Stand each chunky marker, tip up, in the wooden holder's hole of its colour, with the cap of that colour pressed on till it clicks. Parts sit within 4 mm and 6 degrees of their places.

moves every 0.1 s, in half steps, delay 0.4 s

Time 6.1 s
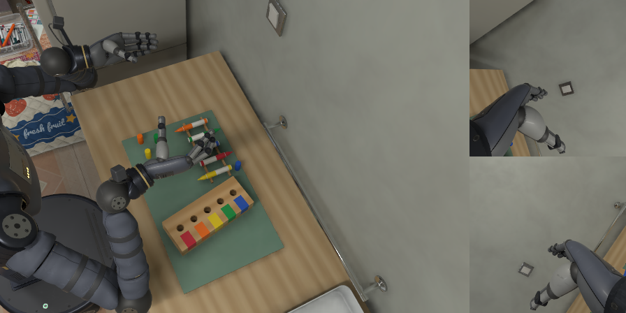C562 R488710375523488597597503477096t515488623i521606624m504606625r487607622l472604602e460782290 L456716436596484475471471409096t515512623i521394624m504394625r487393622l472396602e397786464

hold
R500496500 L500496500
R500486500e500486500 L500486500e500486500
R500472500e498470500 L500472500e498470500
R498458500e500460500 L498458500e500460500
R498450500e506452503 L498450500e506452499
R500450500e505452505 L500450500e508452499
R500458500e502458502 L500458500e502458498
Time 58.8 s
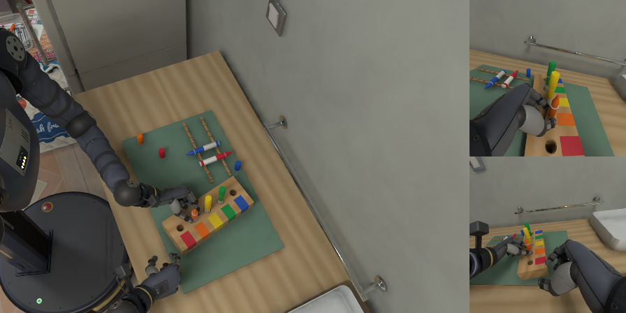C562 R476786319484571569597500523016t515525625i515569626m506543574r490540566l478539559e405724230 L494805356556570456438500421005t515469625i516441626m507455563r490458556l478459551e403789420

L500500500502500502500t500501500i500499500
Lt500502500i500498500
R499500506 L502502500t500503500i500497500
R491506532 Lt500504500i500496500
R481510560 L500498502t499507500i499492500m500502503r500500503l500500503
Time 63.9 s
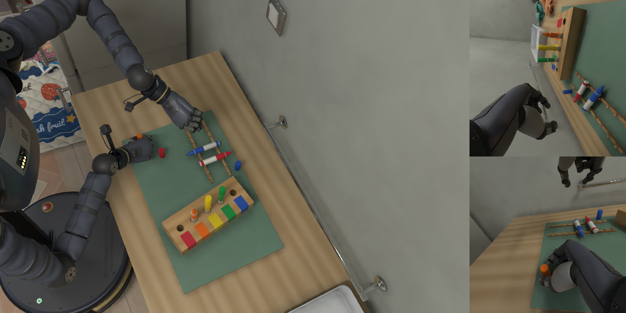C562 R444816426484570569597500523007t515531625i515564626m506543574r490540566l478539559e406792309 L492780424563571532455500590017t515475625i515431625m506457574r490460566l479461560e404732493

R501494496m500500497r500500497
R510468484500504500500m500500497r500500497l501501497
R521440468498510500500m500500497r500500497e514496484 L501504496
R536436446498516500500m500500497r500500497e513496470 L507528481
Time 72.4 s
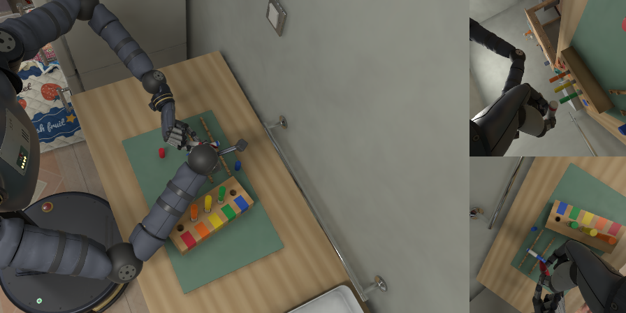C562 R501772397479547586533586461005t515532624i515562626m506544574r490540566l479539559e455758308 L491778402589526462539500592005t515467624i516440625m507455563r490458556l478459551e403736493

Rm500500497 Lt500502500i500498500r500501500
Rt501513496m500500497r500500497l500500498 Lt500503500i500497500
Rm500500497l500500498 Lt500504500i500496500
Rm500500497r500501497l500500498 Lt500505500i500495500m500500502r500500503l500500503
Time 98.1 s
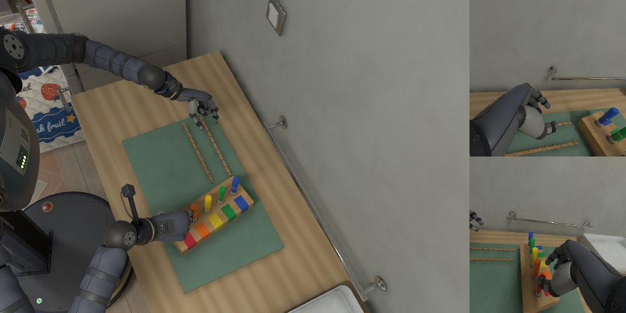C562 R484776346510588547599486507017t515525624i515569626m507544574r490540566l478539560e427744245 L501781424538573443418499443017t515476625i515431626m506457574r490460566l479460559e395768477

Rt533519496i500522500m499502519r500497508l500500502
Rt549538482i504553488m496536548r498515541l499502520
Rt543555465i506559478m496589539r493562553l491531543
Rt514559456i509543478m499605504r493598527l483568534
Rt491545465i508521485m502575479r494590491l482580504
Rt492522482m502524486r498549476l487554483 L500500500
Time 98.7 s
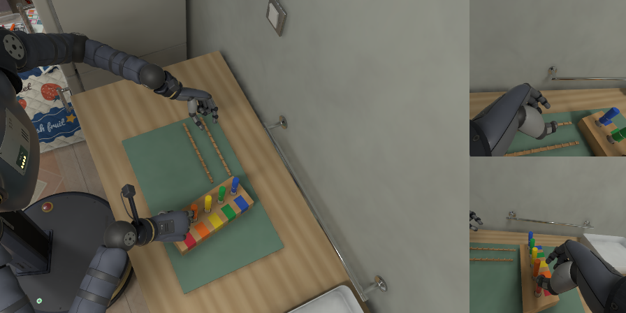C562 R484776346510588547599486507016t526529625i515577626m506543579r490539567l478539560e427744245 L501781424538573443418499443017t515476625i515431626m507457574r490460566l478461560e394767477

Rt493506496i500497503m501504497r500515487
Rt497490508i493472520m499470518r501489508l500501498
Rt490476513i491439526m500425514r503440520l504472516
Rt480462510i494421517m501401479r506405494l513432507
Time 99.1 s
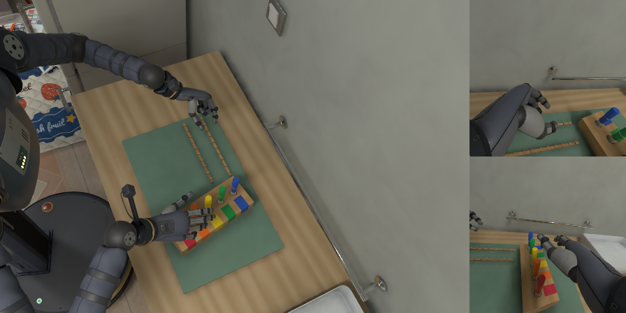C562 R485776346510588547599486507032t566594580i524636604m503646609r483629612l463600602e427744245 L501781424538573443418499443017t515476625i515431626m507457574r490460566l478461560e394767477

Rt468455498i498438503m503427451r507416460l516424477
Rt474466493i501467496m502469455r503457452l512450458
Rt484481494r501490472l506484467
Rt494494497i500497499l503499489
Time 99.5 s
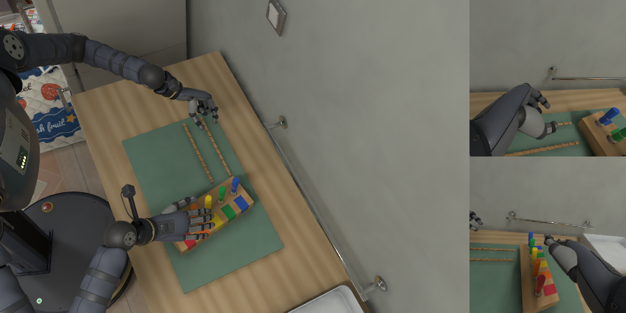C562 R485776346510588547599486507007t556592584i519611622m503617624r483623614l461614593e427744245 L501781424538573443418499443017t515476625i515431626m507457574r490460566l478461560e394767477

Rt496497498i500496499r500500494l501500495
R500508500
R500522500t498498499i500499500
R498528500
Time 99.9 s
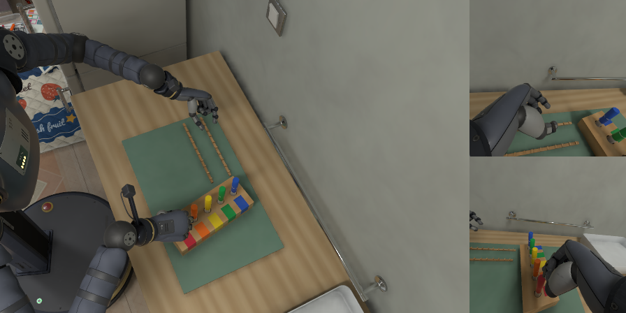C562 R484776346510588547599486507000t525548582i517550625m506544576r490540572l477539564e427744245 L501781424538573443418499443017t515476625i515431626m507457574r490460566l478461560e394767477

R500526500
R500526500
R500528500
R498532500
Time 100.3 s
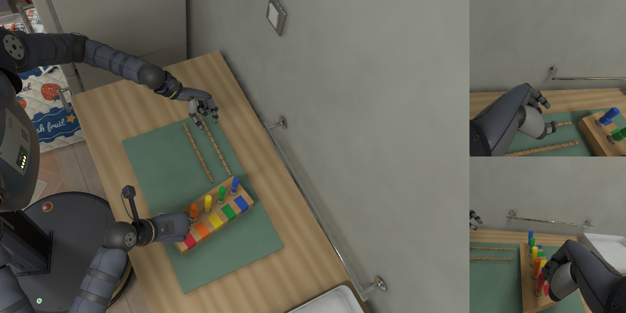C562 R484778346509588547599486507000t521545580i517547624m506544575r490540567l478539560e427745246 L501781424538573443418499443017t515476625i515431626m507457574r490460566l478461560e394767477

R498542498
R499548496
R499550496
R499552496495500509500
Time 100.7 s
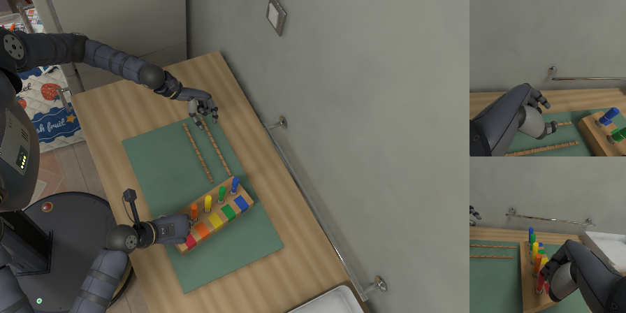C562 R485783346510587548599484507000t521544580i517547624m506544575r490540566l478539559e426747246 L501781424538573443418499443017t515476625i515431626m507457574r490460566l478461560e394767477

Ri499505502
Ri499506502
Ri498507502
hold
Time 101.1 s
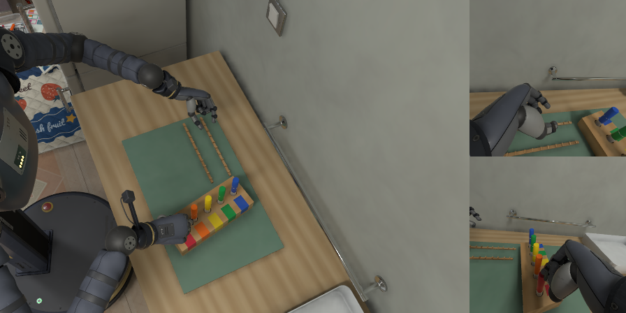C562 R485783347512586549598482507000t521544580i518543623m506544575r490540566l478539559e425748246 L500781424538573443418499443017t515476625i515431626m507457574r490460566l478461560e394767477

R497528494i498506502
R497498496i498507502
R511480506i498507502
R526470522i498507502
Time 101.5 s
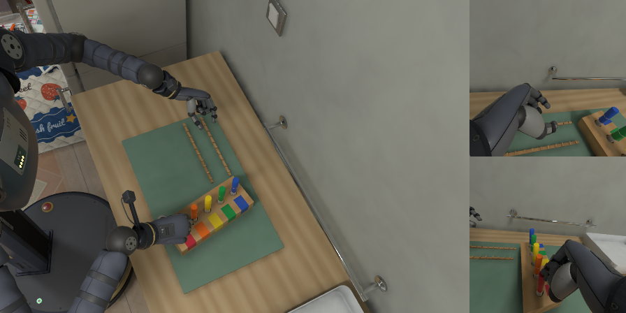C562 R485783347511586549598483508000t521544580i518544623m506544575r490540566l478539559e425748246 L500781424538573443418499443017t515476625i515431626m507457574r490460566l478461560e394767477

R535476531i499503501e541502530
R542490536i500499500e542506538
R537508527
R518524513
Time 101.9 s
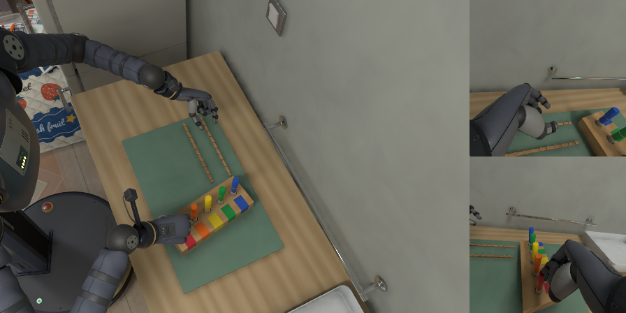C562 R485782346509588547599486507000t521544580i517547624m506544575r490540566l478539559e427747246 L501781424538573443418499443017t515476625i515431626m507457574r490460566l478461560e394768477

R505532503
R500532500
R498534500
R498544498
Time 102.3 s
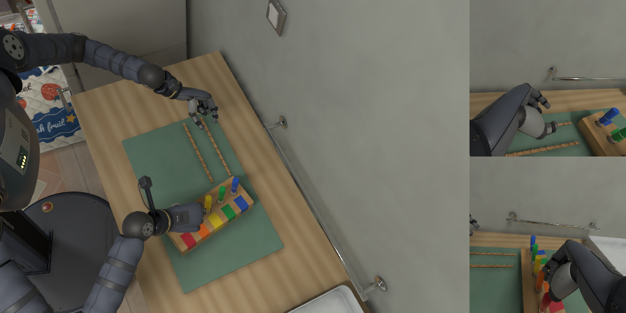C562 R494779353508588547599486508000t521544580i517549625m506544575r490540566l478539559e435749254 L501781424538573443418499443017t515476625i515431626m507457574r490460566l478461560e394767477

R498550498
R498554498
R496556499
Ri499505502
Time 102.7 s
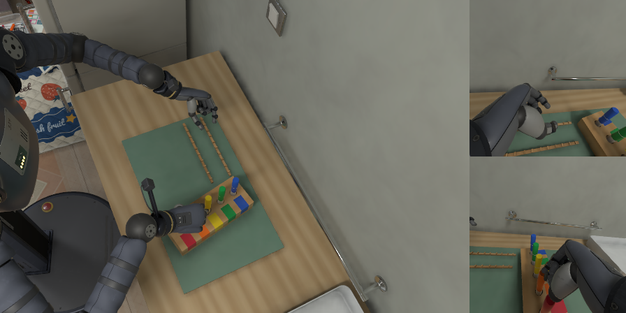C562 R495783354510587548598484508000t521544580i518546624m506544575r490540566l478539559e434751255 L500781424538573443418499443017t515476625i515431626m507457574r490460566l478461560e394767477

Ri499506502
Ri498507502
hold
Ri498506502
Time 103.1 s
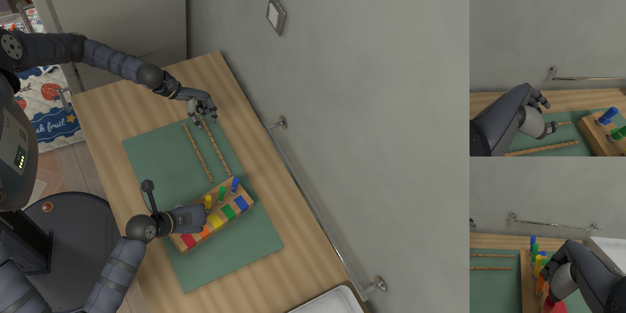C562 R495783354512586549598482507000t521544580i518544623m506544575r490540566l478539559e433752255 L500781424538573443418499443017t515476625i515431626m507457574r490460566l478461560e394767477

R495532497
R495500497
R509482509
R526472522e532488521
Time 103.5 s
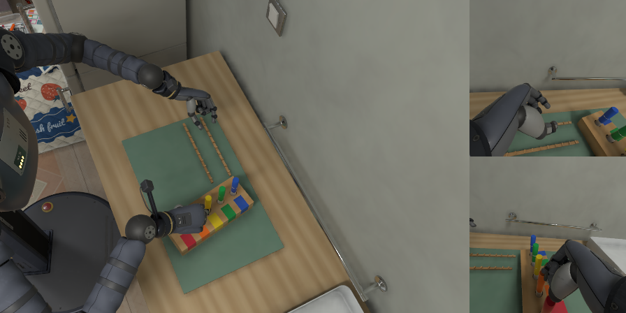C562 R495783354512586549598482507000t521544580i518546624m506544575r490540566l478539559e433752255 L500781424538573443418499443017t515476625i515431626m507457574r490460566l478461560e394767477

R535476531i500498499
R542490534i501496499
R534508525
R518522511
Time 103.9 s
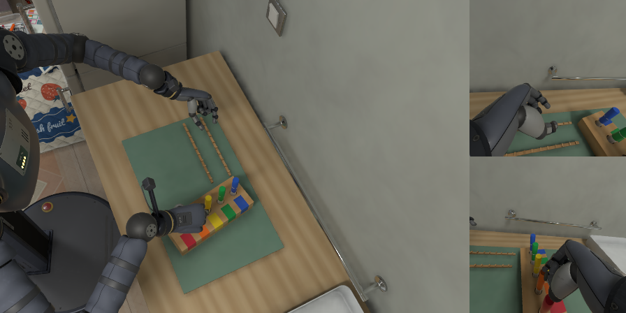C562 R496782354509588547599486507000t521544580i517552626m506544575r490540566l478539559e435751255 L501781424538573443418499443017t515476625i515431626m507457574r490460566l478461560e394768477

R505532503
R500534500
R498536500
R498546498
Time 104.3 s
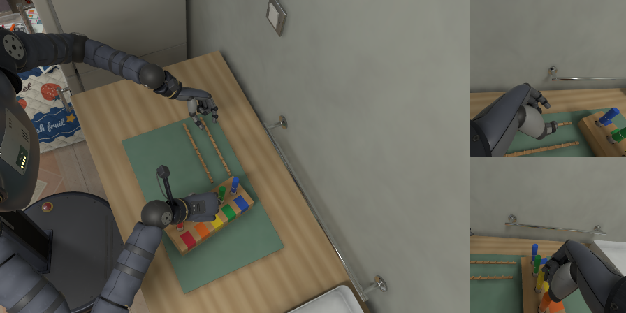C562 R503779361509588547599486508000t521544580i517549625m506544575r490540566l478539559e442751263 L501781424538573443418499443017t515476625i515431626m507457574r490460566l478461560e394767477

R499552496i499502501
R499556496
R497558494
hold
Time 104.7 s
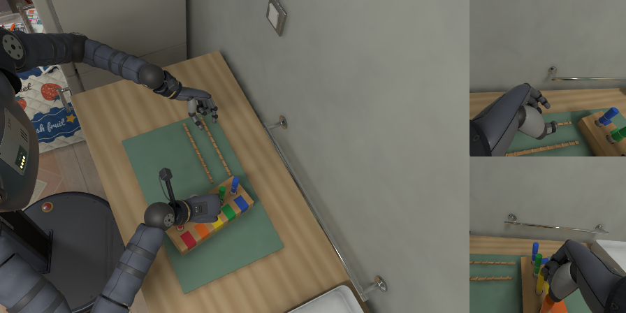C562 R504783362510587548598484508000t521544580i518546624m506544575r490540566l478539559e441753264 L500781424538573443418499443017t515476625i515431626m507457574r490460566l478461560e394767477

hold
Ri498504501
R497556496
R497532496i498507502
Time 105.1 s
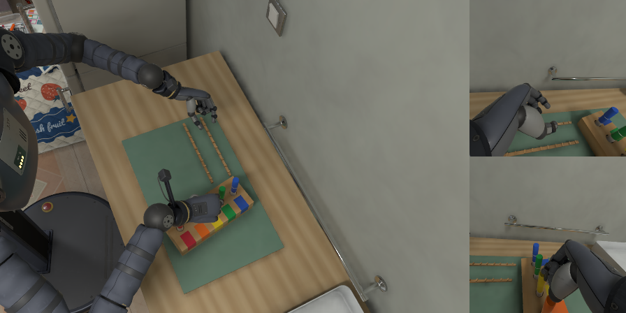C562 R505783362512586549598482508000t521544580i518545623m506544575r490540566l478539559e440754264 L500781424538573443418499443017t515476625i515431626m507457574r490460566l478461560e394767477

R495500497i497508503e510486498
R509480507
R525472520i498504501
R535474531i500498499
R542490534i501496499
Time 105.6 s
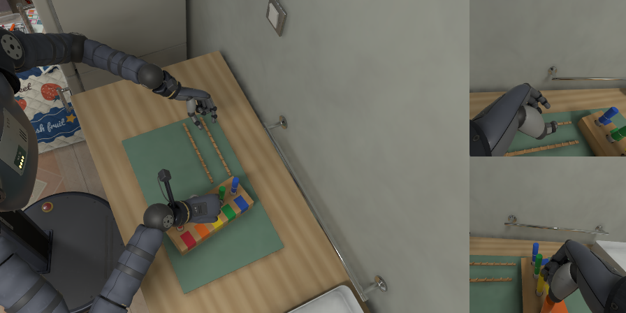C562 R504783362511587549598483508000t521544580i518545624m506544575r490540566l478539559e440754263 L500781424538573443418499443017t515476625i515431626m507457574r490460566l478461560e394768477

R535508527
R518524513i500498499
R507532503i500499500
R500534500
